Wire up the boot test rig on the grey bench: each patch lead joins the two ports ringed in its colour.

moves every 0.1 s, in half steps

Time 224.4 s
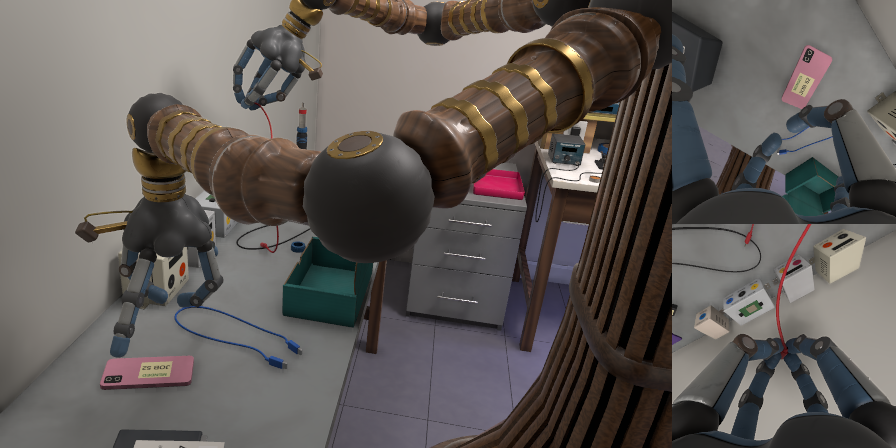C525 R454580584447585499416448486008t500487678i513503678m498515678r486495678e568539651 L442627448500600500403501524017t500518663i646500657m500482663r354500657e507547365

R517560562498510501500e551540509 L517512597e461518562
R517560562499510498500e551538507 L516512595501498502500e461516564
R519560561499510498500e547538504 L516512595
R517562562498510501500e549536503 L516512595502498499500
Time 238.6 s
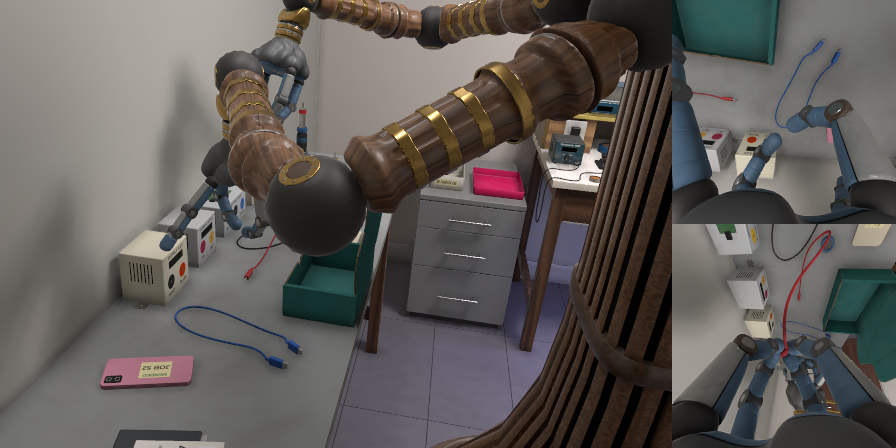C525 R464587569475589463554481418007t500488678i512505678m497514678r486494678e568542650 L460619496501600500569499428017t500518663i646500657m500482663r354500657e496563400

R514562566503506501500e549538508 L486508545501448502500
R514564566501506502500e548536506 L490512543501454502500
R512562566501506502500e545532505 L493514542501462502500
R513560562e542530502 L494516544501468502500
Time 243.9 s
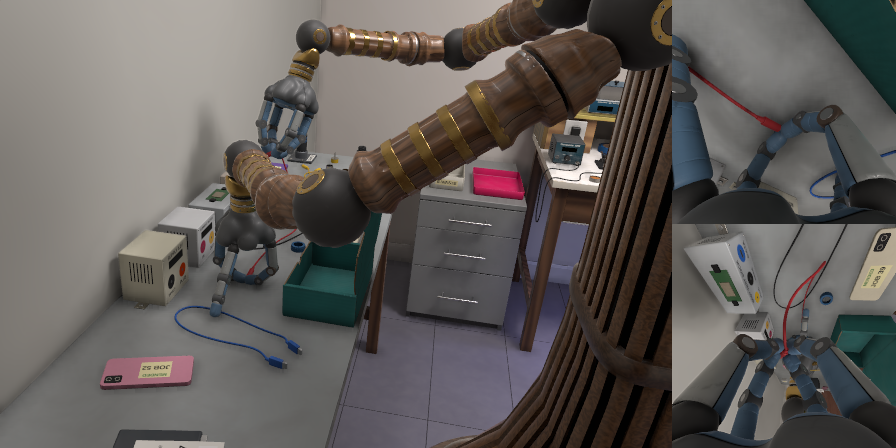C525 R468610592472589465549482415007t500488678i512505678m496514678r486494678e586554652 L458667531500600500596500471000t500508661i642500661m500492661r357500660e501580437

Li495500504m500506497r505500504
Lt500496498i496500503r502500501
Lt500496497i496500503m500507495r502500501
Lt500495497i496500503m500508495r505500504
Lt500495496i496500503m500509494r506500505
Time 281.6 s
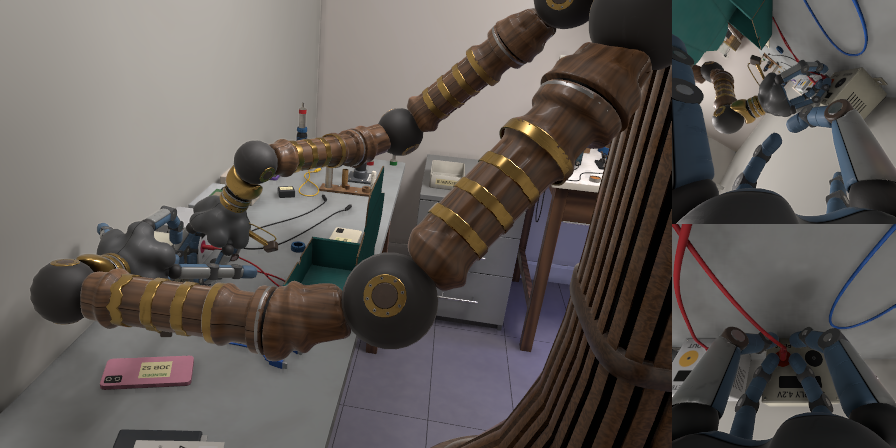C525 R433654522455589509424467444028t500475679i524500679m501523677r477499677e542593587 L435621479527524593485597479017t500518663i644500659m500482663r360500663e518589395

R498468505r490504504
R498436505m495509504
R498412505r493505503e473470513
R499416503m495506502r496505502e472468512
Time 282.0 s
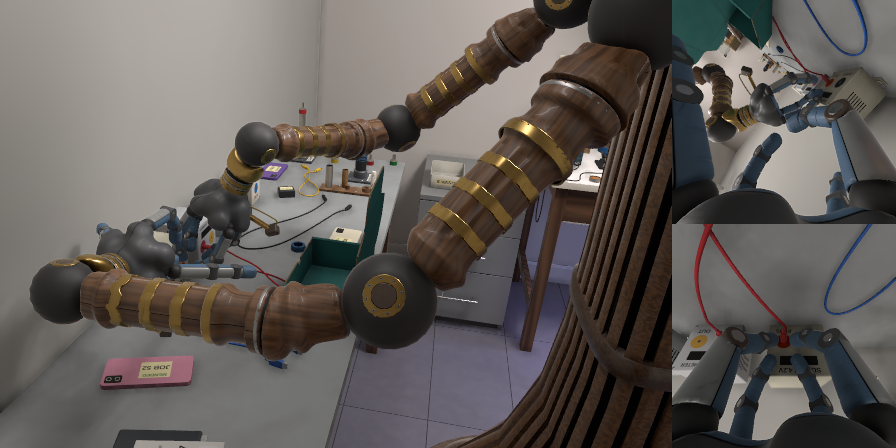C525 R434643523454588509424467444034t500476679i524500679m500529681r470500680e540591589 L435621479527524593485597479017t500518663i644500659m500482663r360500663e518589395

R501436502m496503501r499504501e477476507
R500464500m497501500r501502500
Rm502494498r506498498
R503496501m504493497r506496497
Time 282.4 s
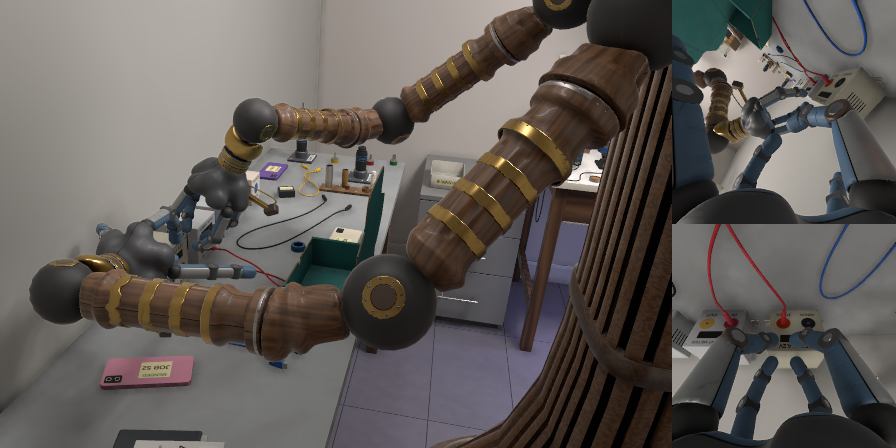C525 R433635523455589509424467444036t500476679i524500679m496531681r470503681e538588590 L435621479527524593485597479017t500518663i644500659m500482663r360500663e518590394

Rr505497498
hold
Rm501498500
R503506501m500499500
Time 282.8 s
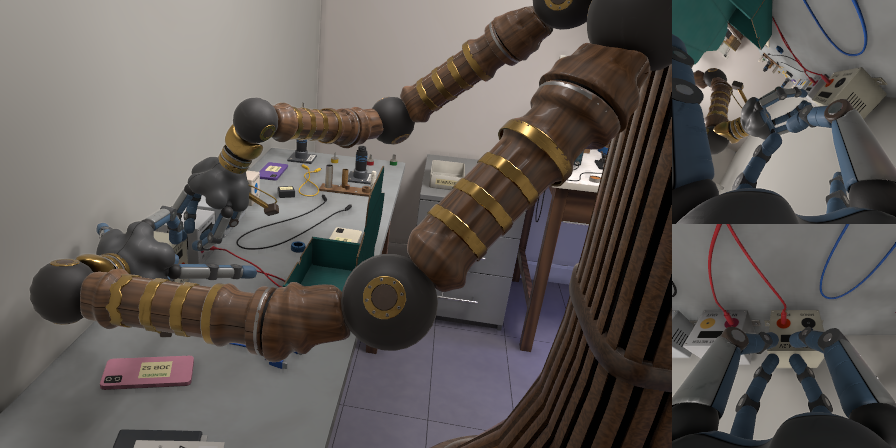C525 R433635523455589509424467444030t500476679i524500679m500525679r475500679e538588590 L435621479527524593485597479017t500518663i644500659m500482663r360500663e518590394

R501518502
R499532503
R500548504
R500558504
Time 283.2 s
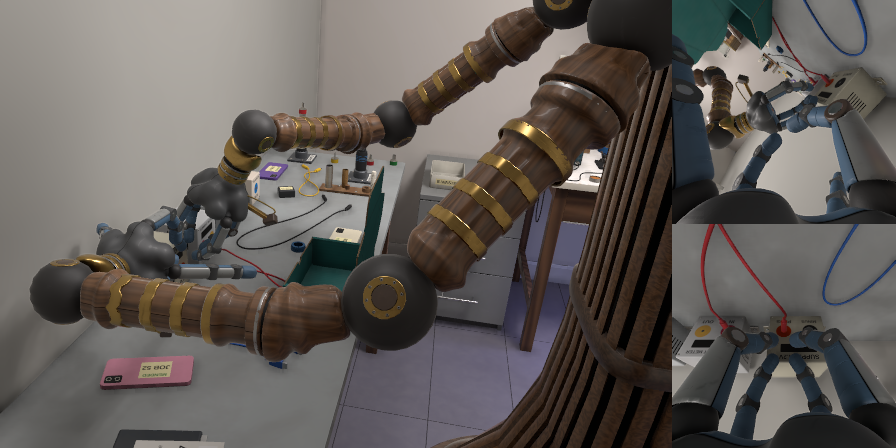C525 R433642523455589509424468444029t500476679i524500679m500525679r475500679e539590589 L435621479527524593485597479017t500518663i644500659m500482663r360500663e518590394

R498558505
R496552506e503506492
R495538504
R495522504m498504501r497502501
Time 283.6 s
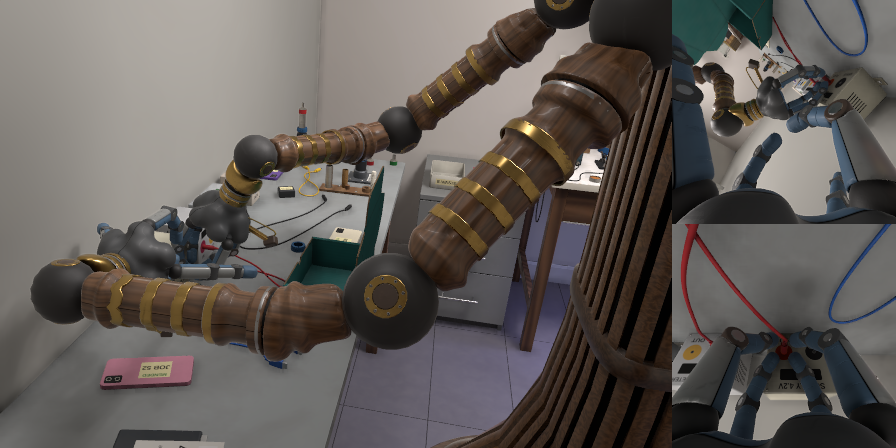C525 R433653523454589509424467444026t500476679i524500679m502521678r478498678e542593587 L435621479527524593485597479017t500518663i644500659m500482663r360500663e518590395

R497514503m497505502r496503502
R497508503
Rm496506503r495504502
Rm496506503
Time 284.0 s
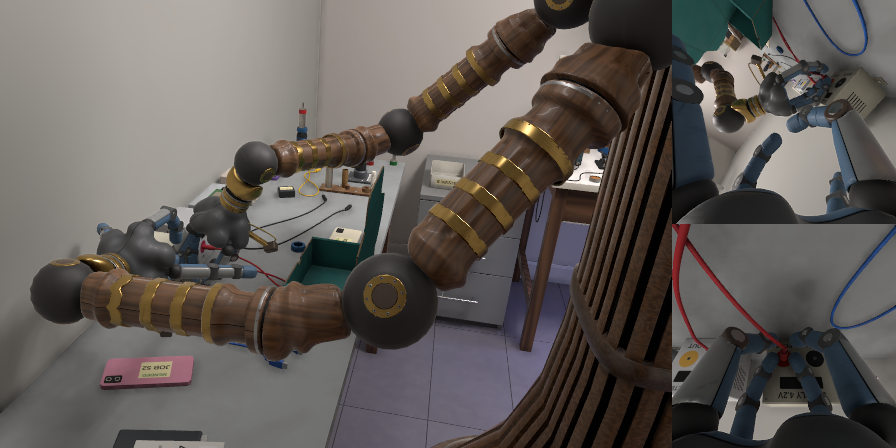C525 R433655523454588509424467444027t500476679i524500679m501522678r477498678e542594587 L435621479527524593485597479017t500518663i644500659m500482663r360500663e518590395

R496498506m496506503r495504502
Rm496507502r495505502
Rt500505500i495500500m498497501r503502501
Rm499496500r504501500
Rt500505500i495500500m499495500r505501500
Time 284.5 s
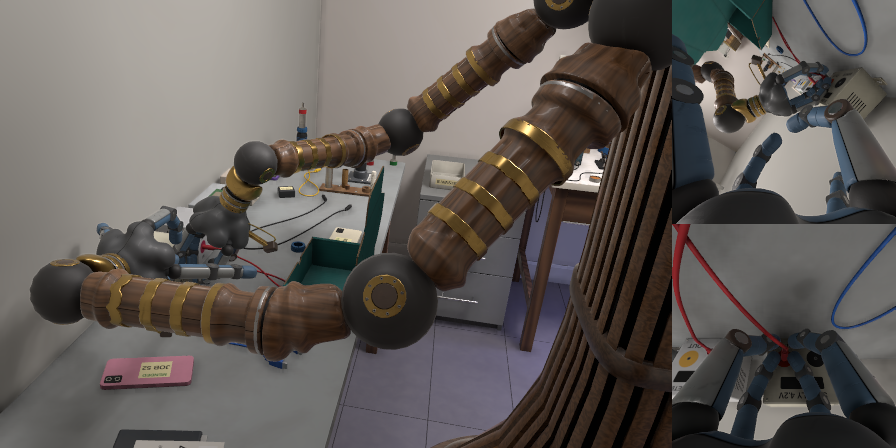C525 R433655523454588509424467444020t500480679i521500679m501519679r481499679e543594587 L435621479527524593485597479017t500518663i644500659m500482663r360500663e518590395

Rt500505500i494500500m499495500r505501500
Rt500505500i495500500m498501500r504501500
Rt500505500i494500500r499501500
Rt500505500i494500500m498502500
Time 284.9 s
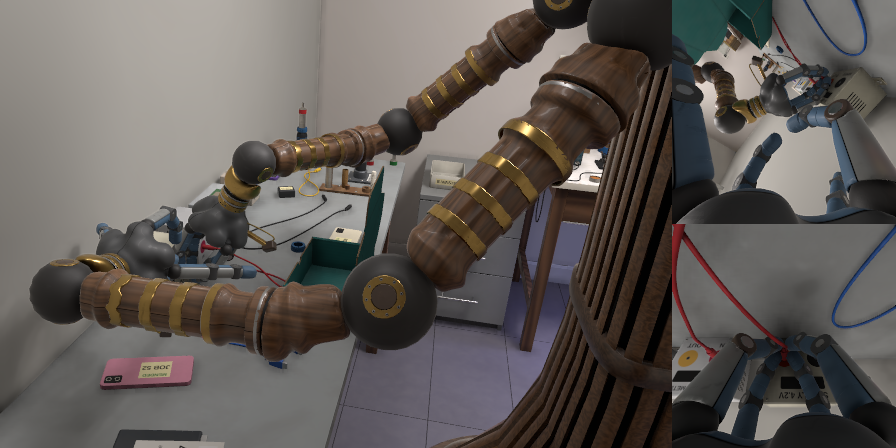C525 R433655523455589509424467444013t500485679i515500680m502518678r483499679e542593587 L435621479527524593485597479017t500518663i644500659m500482663r360500663e518590394

Rt500505500i494500499
Rt500505496i491500494m498492496r510501495
Rt500518488i473499481m498474484r528501484
Rt500528480i460499468m499460471r541501471
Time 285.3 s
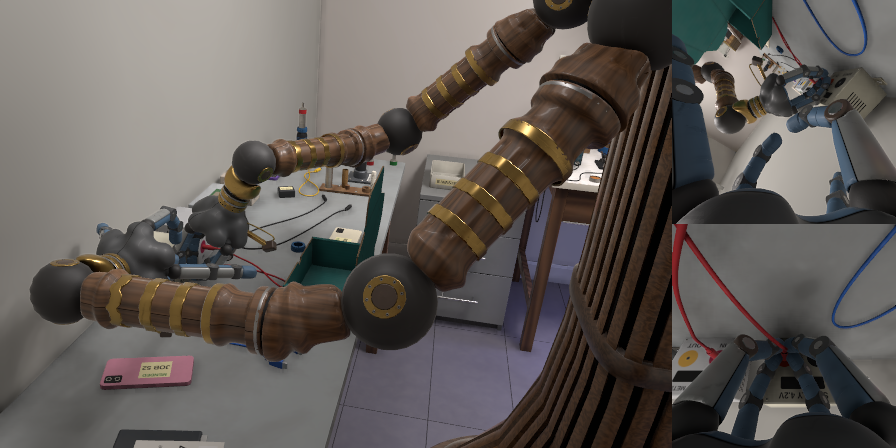C525 R432655523455589509424467444008t500488678i512501678m502516677r486498677e542593587 L435621479527524593485597479017t500518663i644500659m500482663r360500663e518590394

R501498502t500523484i465499474m498466476r535501476
Rt500521486i468499477m498470480r530502479
Rt500523484i465499473m497467476r534502475
Ri465499474m497468477r533502476
Rm497467476r534502475
Rt500526481i461499469m497463472r537502471
R499498503t500529479i458499465m497460468r541502467
R494498502
R493500503
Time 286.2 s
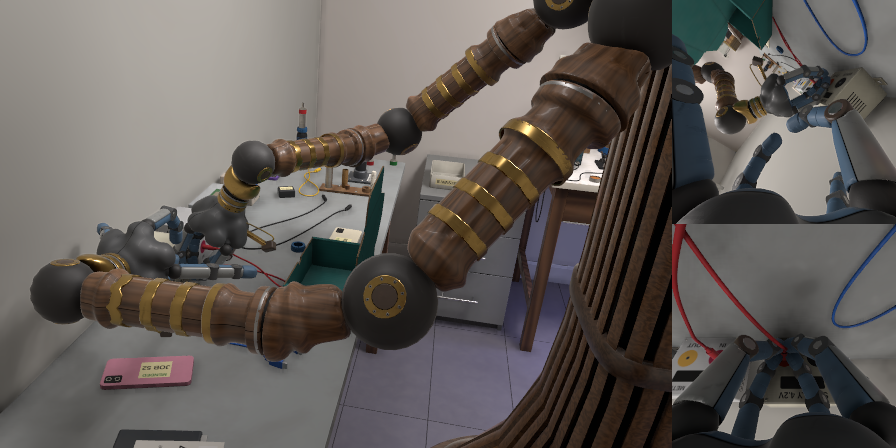C525 R432655523455589509424467444006t500489678i512500678m503514677r487497677e542593587 L435621479527524593485597479017t500518663i644500659m500482663r360500663e518590394

R489500505
R485502506
R485502506
R485500506
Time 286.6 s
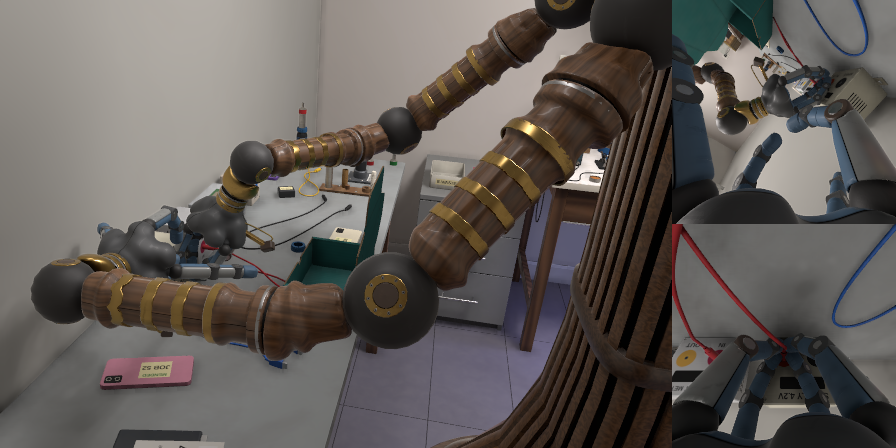C525 R432655523455589509424468444006t500488678i512499678m503513676r487497677e541593586 L436621479527524593485597479017t500518663i644500659m500482663r360500663e518589395

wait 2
R492500506
R498498505
R502498504
R503496503
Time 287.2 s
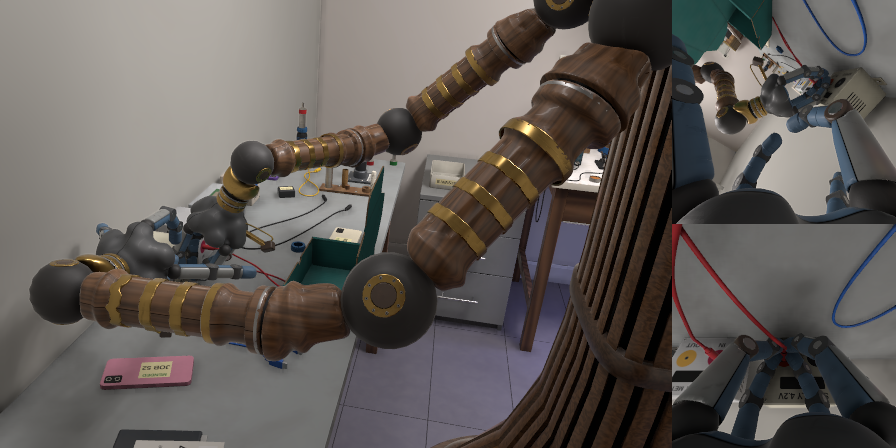C525 R432655523455589509424467444006t500488678i512500678m503513677r487497677e542593586 L435621479527524593485597479017t500518663i644500659m500482663r360500663e518589395

R505496502
hold
Rt500527481i460500469m497464472r538503471
R504498500t500522485i467500476m497470479r531503478
Rt500521486i469500477m497472480r530503479
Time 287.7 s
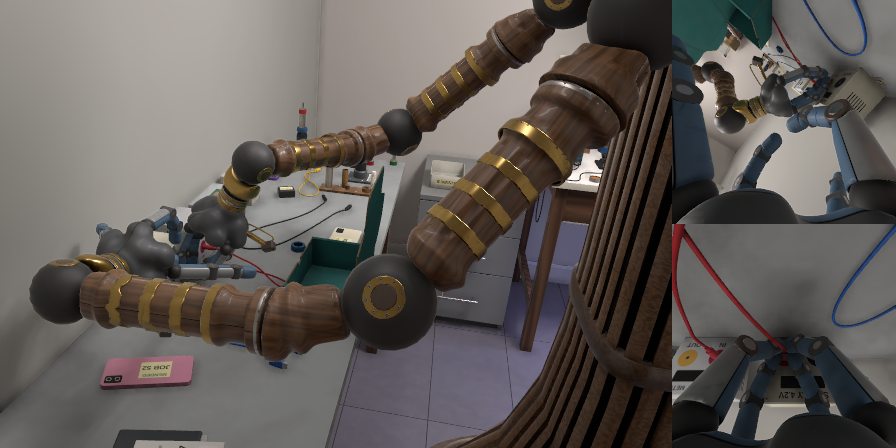C525 R432655523454589509424467444006t500488678i512500678m503514677r487498678e542593587 L435621479527524593485597479017t500518663i644500659m500482663r360500663e518590394

hold
Rt500522485i467500475m497470478r531502477
Rt500514490i477500483m497478485r522502485
Rt500499497i496500494m497495495r504502495
Rt500489501i510500500m497508501r491502501
Rt500487502i513500501m497510502r489503502
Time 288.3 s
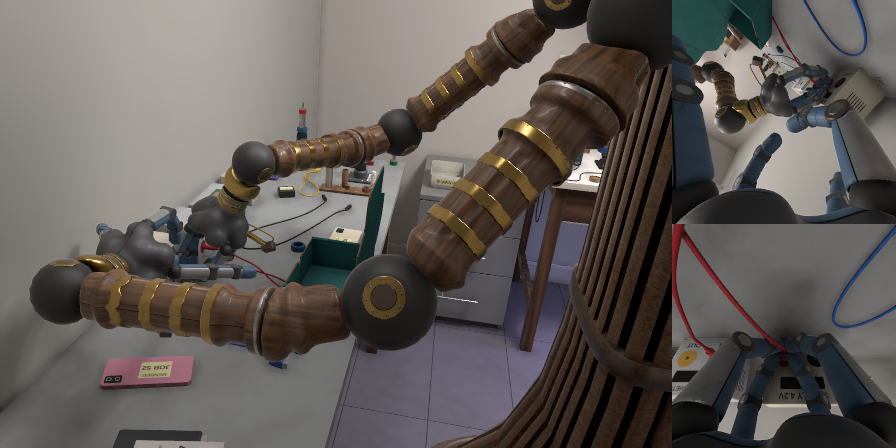C525 R432655523455589509424467444015t500482677i516500677m502517677r483498677e542594587 L435621479527524593485597479017t500518663i644500659m500482663r360500663e518590394

Rt500487502i513499502m497511503r489503502
Rt500495501i507499502m497510503r490503502
Rt500500499i501500501m497509503
Rt500502500i499500500m497508502r492503502
Rm497508502r493503503
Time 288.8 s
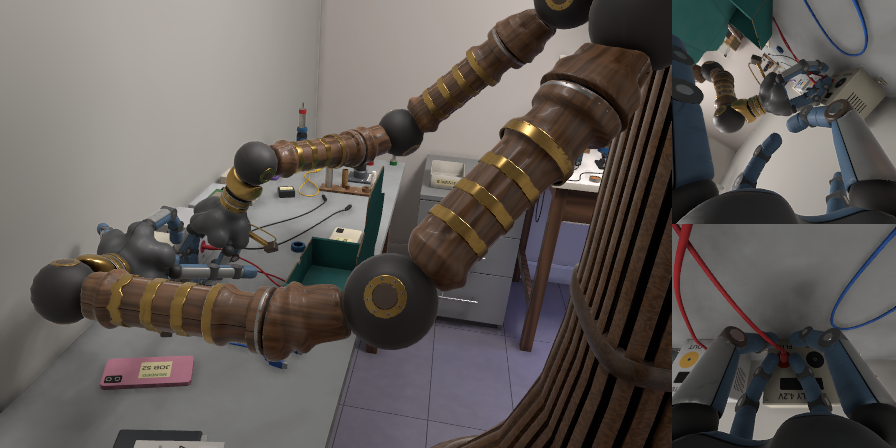C525 R433655523455589509424467444027t500475679i525500679m501523678r476499678e543594587 L435621479527524593485597479017t500518663i644500659m500482663r360500663e518590395

hold
Rm497508503r493504503
Rm497509503
hold
R493494505m497509504
R495484504r494505503
R499468503
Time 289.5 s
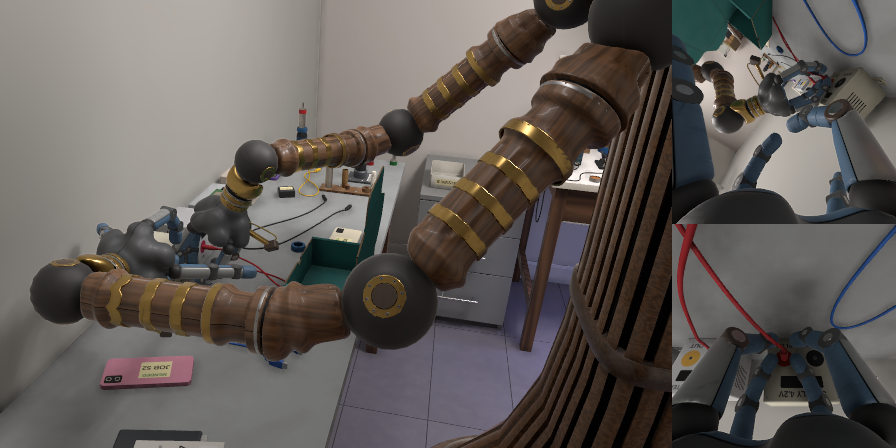C525 R434654523455589509424467444030t500476679i524500679m501525679r474499680e543594587 L435621479527524593485597479017t500518663i644500659m500482663r360500663e518590395

R499438503m496507503e481478512
R501414502m495506502r497505501e476470514
R501418502r498504500e476472510
R501438502m498500500r500502500
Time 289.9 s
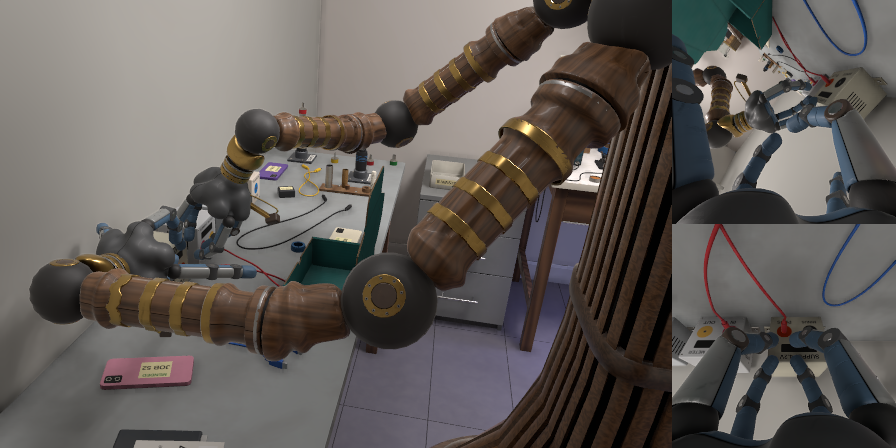C525 R434638523454589509424467444035t500476679i524500679m497530681r471503681e540590590 L435621479527524593485597479017t500518663i644500659m500482663r360500663e518589395

R501464502m500498499r502500499
Rm503495498r504497499
Rm503495498r504497498
hold
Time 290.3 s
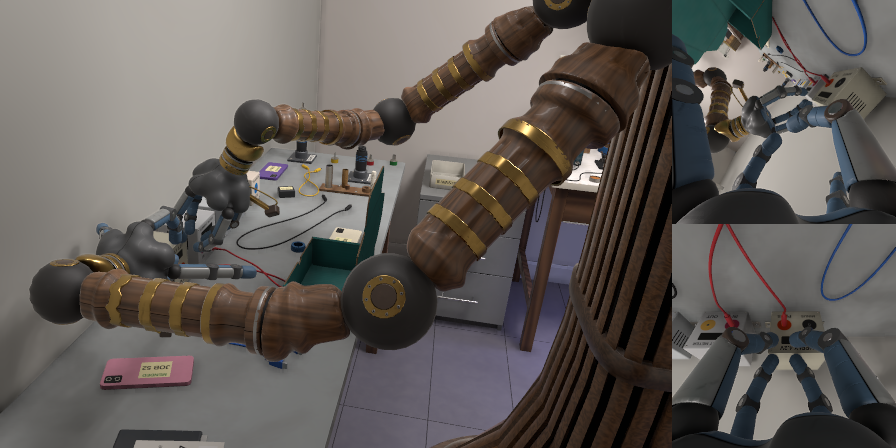C525 R434635523455589509424467444031t500476679i524500679m500526679r475501679e538588590 L435621479527524593485597479017t500518663i644500659m500482663r360500663e518590394

R504496505498500501500 L504496500497498499500t500503500m500497500
R515486515492500501500 L509490496486488493500
R527474528484500502500 L516480491475474487500
R537462543476500504500 L522472486467466483500
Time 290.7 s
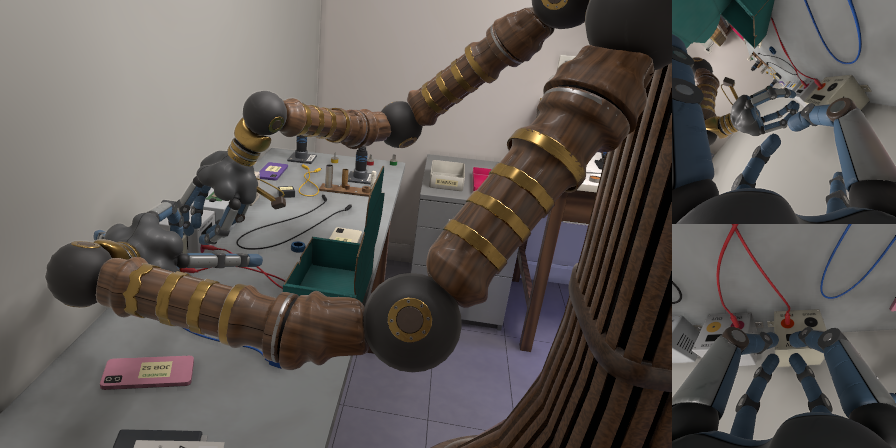C525 R437632527454589502425462447030t500476679i524500679m500525679r475501679e543591594 L437619478517535592495594465023t500521663i644500659m500479663r360500663e525593389

R544456549471498503500 L524468486462462481500
R546454553469498504500e577530546 L522468486459460480500e538496450
R546456554467500503500e581530538 L521470487458460478500
R547454556467500503500e585532527 L521470487460460477500e504486474
